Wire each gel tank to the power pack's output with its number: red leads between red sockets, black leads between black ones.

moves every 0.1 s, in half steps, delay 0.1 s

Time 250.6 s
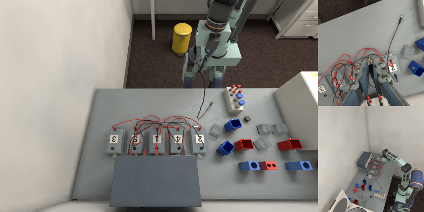C563 R542615360497600494600503493010e589551439

B498490500
B497486500
B497483500
B496480500
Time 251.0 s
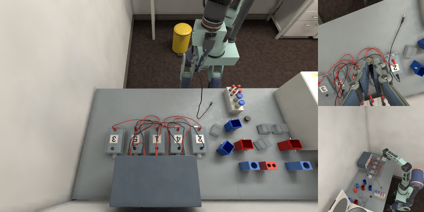C563 R537615361497600494600503493010e583551441

B495478500
B495475500
B494473500
B494470500
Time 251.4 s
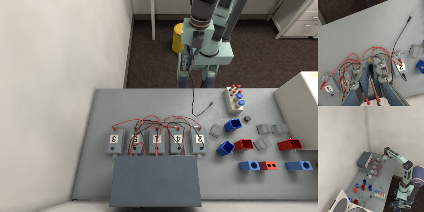C563 R527615363497600494600503493010e573551443

B493468500
B493466500
B493465500
B492463500
